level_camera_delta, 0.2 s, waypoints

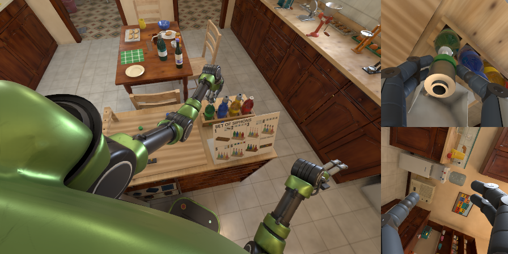R 604 634 165, 94 24 25, 13 -90 41, 80, tips 0 -49 146, 12 48 147, -12 48 147. L 145 708 660, -5 100 -5, 72 7 69, 33, tips 0 24 145, 12 -25 146, -12 -26 146. Base. Camera 964, 0 85 53, 100 0 0

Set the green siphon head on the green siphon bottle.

R499500500500500500501t500501500i500501500m500501500 L494511507498500500485t500481493i500517494m500519494 B500500500
